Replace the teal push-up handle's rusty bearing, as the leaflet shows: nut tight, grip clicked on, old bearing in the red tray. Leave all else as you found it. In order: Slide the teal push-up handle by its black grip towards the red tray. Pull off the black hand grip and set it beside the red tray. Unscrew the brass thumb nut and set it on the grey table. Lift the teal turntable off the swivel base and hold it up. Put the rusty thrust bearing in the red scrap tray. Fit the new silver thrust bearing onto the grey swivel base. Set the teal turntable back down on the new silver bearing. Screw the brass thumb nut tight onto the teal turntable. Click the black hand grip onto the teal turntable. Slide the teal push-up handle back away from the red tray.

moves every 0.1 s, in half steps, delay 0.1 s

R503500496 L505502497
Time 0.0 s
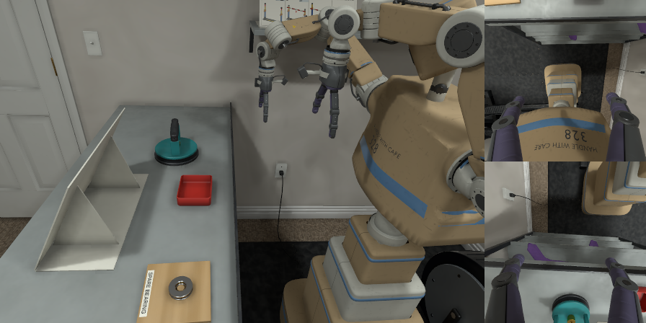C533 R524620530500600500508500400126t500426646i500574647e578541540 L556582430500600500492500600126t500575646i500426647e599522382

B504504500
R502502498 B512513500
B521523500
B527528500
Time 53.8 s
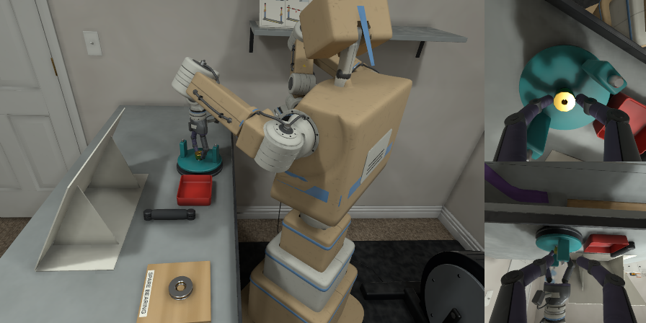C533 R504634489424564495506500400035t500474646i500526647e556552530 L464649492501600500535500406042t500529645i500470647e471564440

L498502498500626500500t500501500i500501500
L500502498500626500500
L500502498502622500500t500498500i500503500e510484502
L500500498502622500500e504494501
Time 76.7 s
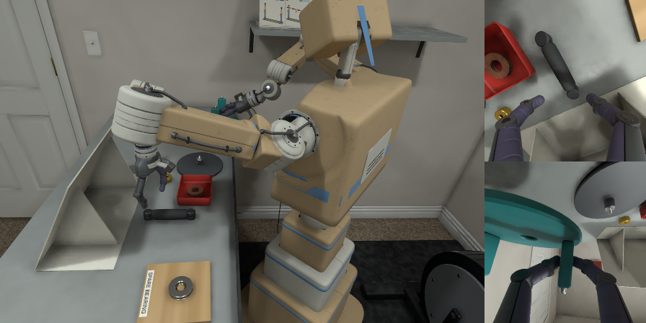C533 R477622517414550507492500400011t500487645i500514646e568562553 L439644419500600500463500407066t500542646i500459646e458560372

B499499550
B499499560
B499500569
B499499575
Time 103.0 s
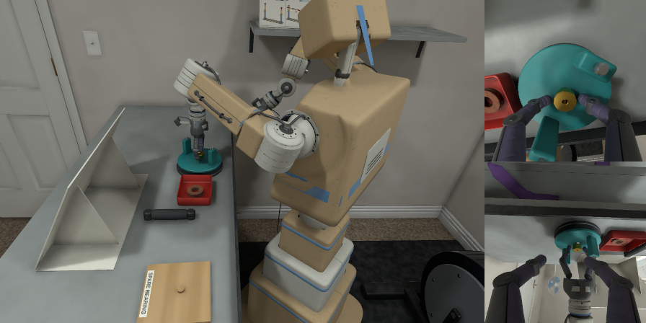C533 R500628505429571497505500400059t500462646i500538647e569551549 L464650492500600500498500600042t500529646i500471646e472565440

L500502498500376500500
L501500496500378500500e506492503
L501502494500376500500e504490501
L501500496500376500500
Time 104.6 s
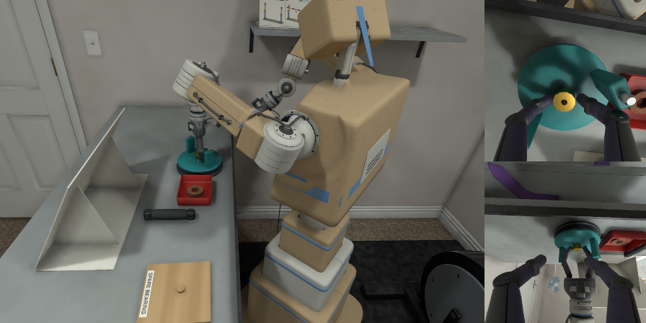C533 R500628505429571497505500400059t500462646i500538647e569551549 L464650491500600500534500406035t500525646i500473647e471567439

Lt500498500i500505499
L503502496500508500500t500488496i500522493
L502502498500548500500t500481492i500532487
L503502496500592500500t500480491i500532486
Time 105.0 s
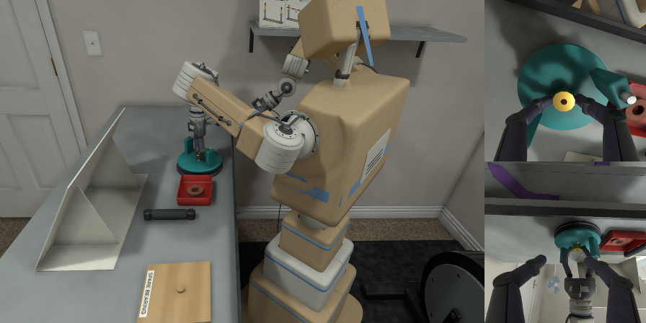C533 R500628505429571497505500400059t500462646i500538647e569551549 L464650491500600500532500405030t500522645i500475646e471567439

L501500496502618500500t500481492i500530487
L501500496500624500500t500485494i500526490
L500500498500624500500t500481492i500531487
L502500498500622500500t500478490i500536483
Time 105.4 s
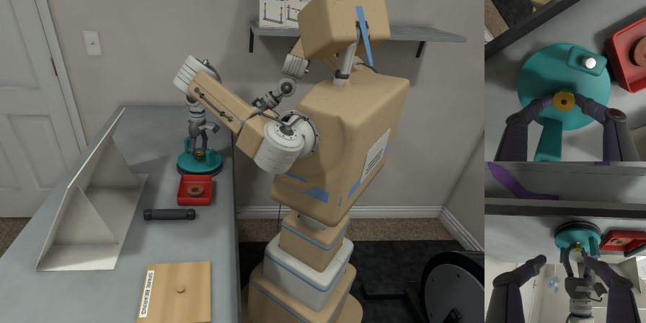C533 R500628505429571497505500400059t500462646i500538647e569551549 L463650491500600500443500418029t500521645i500476646e473563440

L502500498500622500500t500475488i500540480
L502500498500622500500t500471486i500544476e512484504
L502500498502622500500t500468483i500547472e506492503
L502500498502624500500e504496503
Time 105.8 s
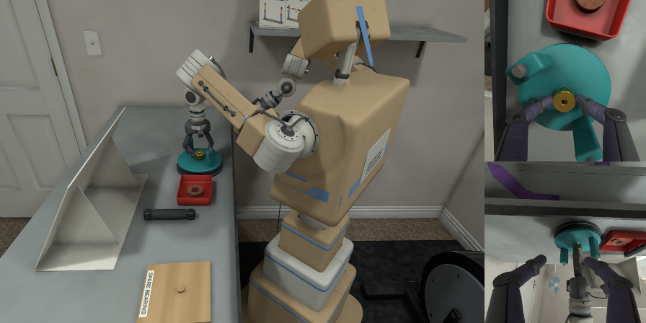C533 R500628505429571497505500400059t500462646i500538647e569551549 L463650492500600500402500480028t500521645i500476646e474560440

L503500496500622500500e506496503
L503500496500622502500t500469483e505498505
L502500498500624500500e506496503
L503500496500622500500e506494503
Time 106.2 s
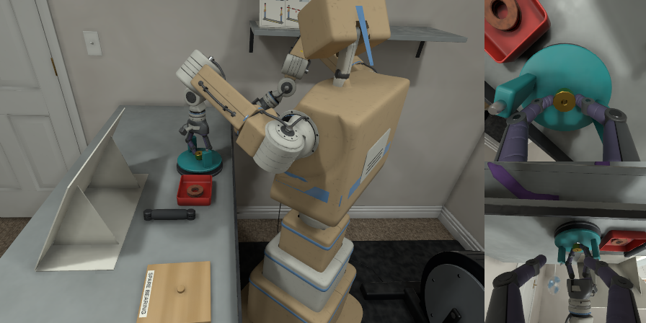C533 R500628505429571497505500400059t500462646i500538647e569551549 L464650492500600500422500563028t500521645i500477646e474560440

L503500496500620500500
L505500497500622500500e508492503
L505500497500624500500e504498503
L503500496500624500500e500502500
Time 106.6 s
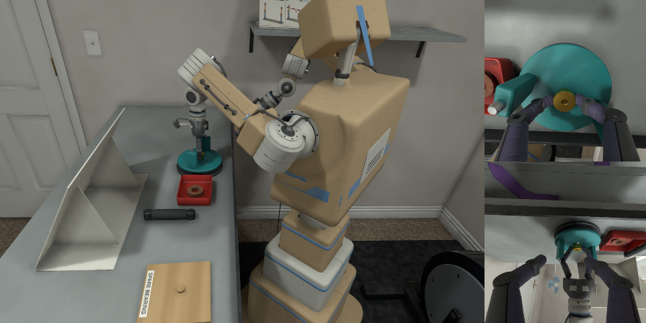C533 R500628505429571497505500400059t500462646i500538647e569551549 L464650492500600500509500600028t500521645i500477646e475560441

L503500496500622500500e502496498
L503500494500622500500e504494501
L503500494500624500500
L503500494500624500500e506488499
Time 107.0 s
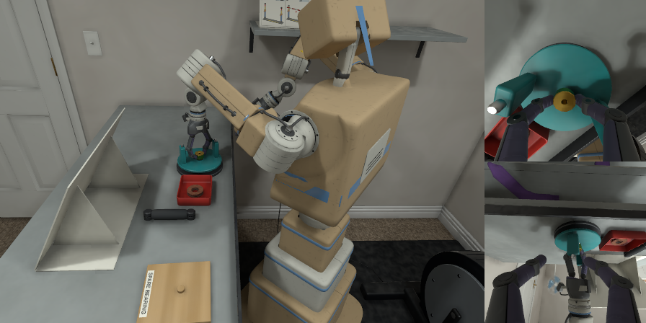C533 R500628505429571497505500400059t500462646i500538647e569551549 L464650492500600500575500566028t500521645i500477646e475560440

L503500494502622500500
L503500494502614500500
L503500494500576500500
L503500496500530500500
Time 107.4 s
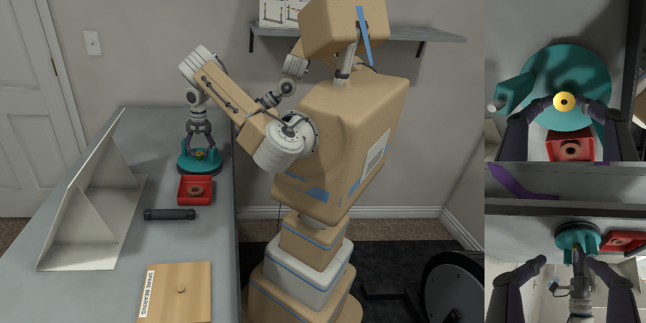C533 R500628505429571497505500400059t500462646i500538647e569551549 L464650492500600500599500487028t500521645i500476646e476557440

hold
hold
hold
L503498496t500483494i500527490
L503498496500490500500t500499500i500501500
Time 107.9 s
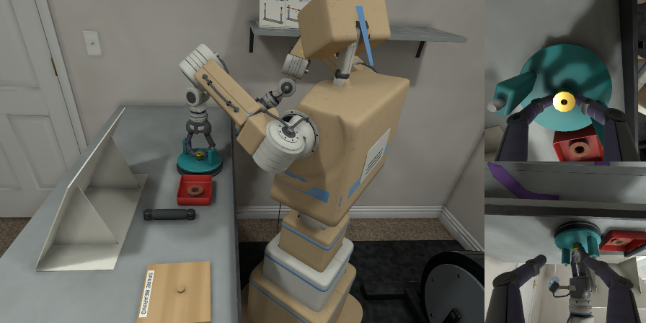C533 R500628505429571497505500400059t500462646i500538647e569551549 L464650492500600500599500484028t500521645i500476646e476557440

L503500496500450500500t500502500i500498500
L500502498500406500500t500504500i500497500
L500502500500382500500t500511500i500491500
L500502500500376500500t500504501i500498500
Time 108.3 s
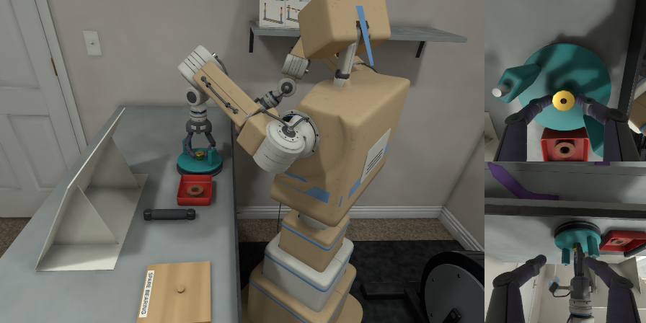C533 R500628505429571497505500400059t500462646i500538647e569551549 L464650491500600500599500516034t500524645i500473647e475558440

L500502498500376500500t500502501
L500502498500376500500
L500502498500378500500t500501500i500501500
L500502498500380500500
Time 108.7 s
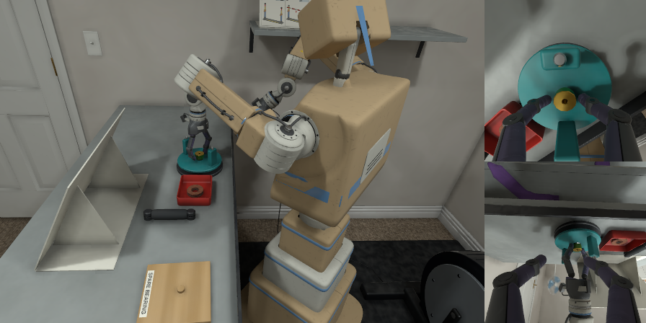C533 R500628505429571497505500400059t500462646i500538647e569551549 L464650492500600500549500587042t500529646i500470647e473564440

L502502498500380500500e503502505
L501502496500380500500e507492505
L501502496500378500500e507492505
L501502496500378500500e504496503
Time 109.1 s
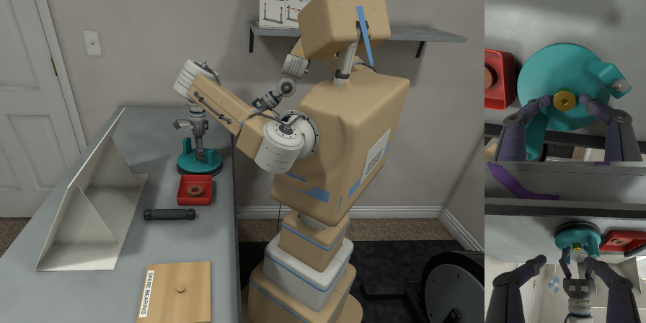C533 R500628505429571497505500400059t500462646i500538647e569551549 L464650492500600500466500594043t500530646i500471647e472566440

L501502496500376500500e505496505
L501502494500380500500e506490503
L501502494500376500500e506490503
L501500494500376500500
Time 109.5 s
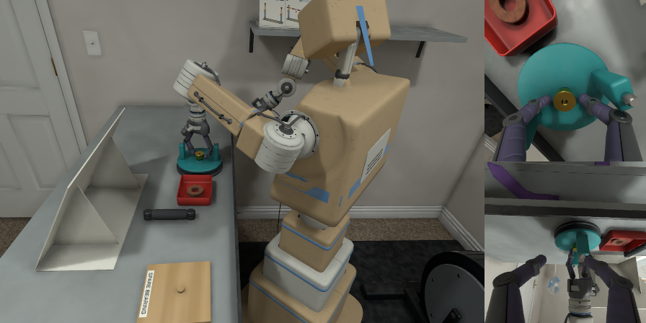C533 R500628505429571497505500400059t500462646i500538647e569551549 L464650492500600500406500535043t500530646i500471647e472566440

L503502496500376500500e504498503
L501502496500378500500e506492503
L503500496500378500500e504492501
L503500494500376500500e502496500
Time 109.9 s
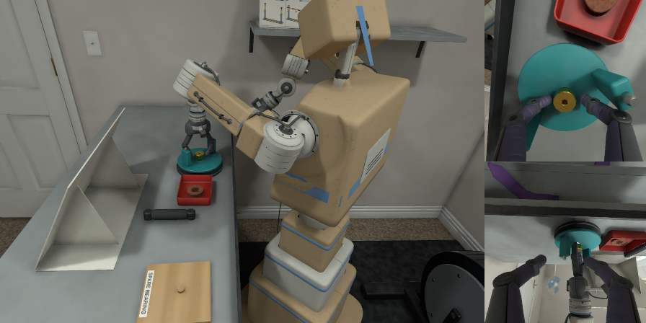C533 R500628505429571497505500400059t500462646i500538647e569551549 L463650491500600500413500451043t500530646i500471647e472566440

L503502494500378500500e504492501
L503502496500378500500t500495500i500505500e504492501
L505502497500378500500e504492501
L504502499500386500500t500495500i500505500
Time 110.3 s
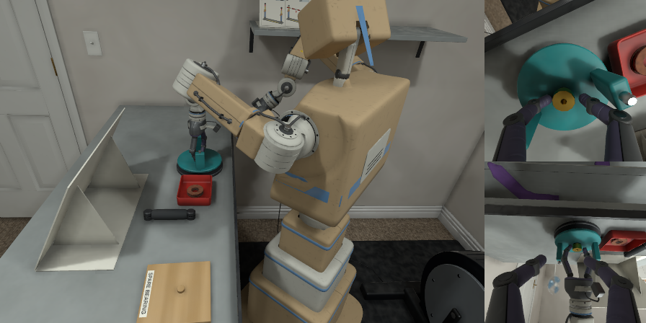C533 R500628505429571497505500400059t500462646i500538647e569551549 L464650491500600500482500402041t500529646i500471647e471565440

L502502498500426500500t500495500i500500499
Lt500497499i500506498
Lt500486495i500523492
L503502496502508500500t500475488i500540481
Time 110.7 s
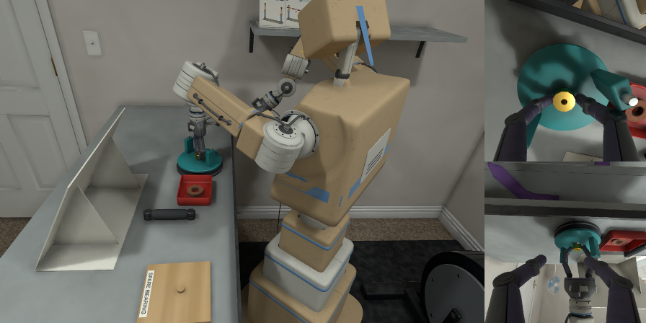C533 R500628505429571497505500400059t500462646i500538647e569551549 L464650491500600500536500407032t500523646i500474646e471567440

L503502496502548500500t500471486i500544476e508476499
L501500496500592500500t500476490i500538482
L501500496500616502500t500477490i500536483
L501500496500622502500i500537482
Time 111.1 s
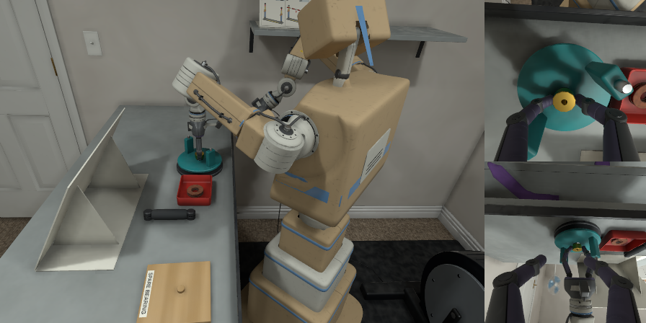C533 R500628505429571497505500400059t500462646i500538647e569551549 L464650491500600500504500400028t500521645i500476646e472564439

L501500496500624500500t500474488i500542478
L500500498500624500500t500471485i500545474
L500500498500622500500t500469484i500547472e510488504
L500500498500620500500e506496503
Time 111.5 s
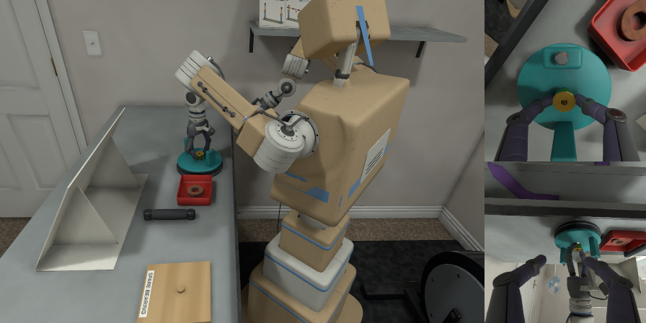C533 R500628505429571497505500400059t500462646i500538647e569551549 L464650491500600500419500441028t500521645i500476646e474560440

L502500498500620500500e504498503
L502500498500624500500e506496503
L502500498500624500500e506496503
L502500498500622502500e506494501
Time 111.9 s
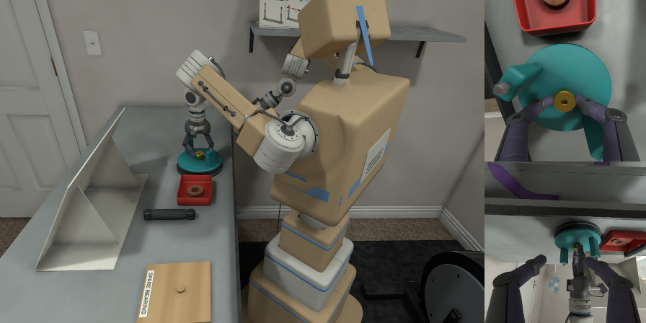C533 R500628505429571497505500400059t500462646i500538647e569551549 L463651492501600500401501513028t500521645i500477646e474560440

L502500498502622502500e506494503
L503500496500624500500e506496503
L503500496500622500500t500471485i500544475e504496503
L505500497500624500500t500476489i500537482e504496503
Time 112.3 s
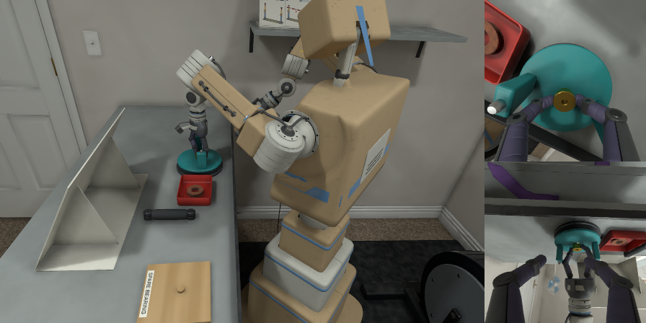C533 R500628505429571497505500400059t500462646i500538647e569551549 L464651492500600500445500584028t500522645i500477646e474560440

L505500497500624500500t500473487i500541478
L503500496500622500500t500470485i500544474e508492503
L505500497500622500500t500468483i500546472e504496501
L503500496500624500500t500471486i500542476e502498500
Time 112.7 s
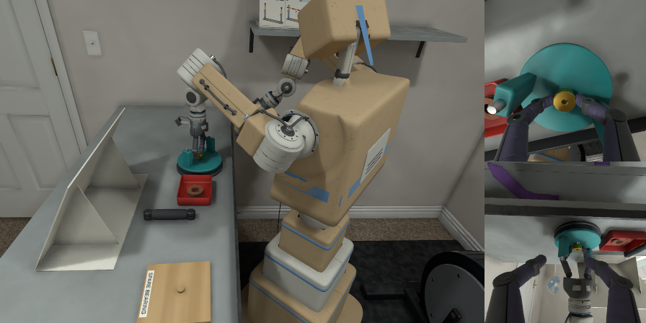C533 R500628505429571497505500400059t500462646i500538647e569551549 L464651492500600500529500596028t500522645i500477646e475560441

L503500494500624500500t500472486i500542477e502494498
L503500494500622500500
L503500494500622500500t500475488i500539480
L503500494500616500500t500472486i500543476
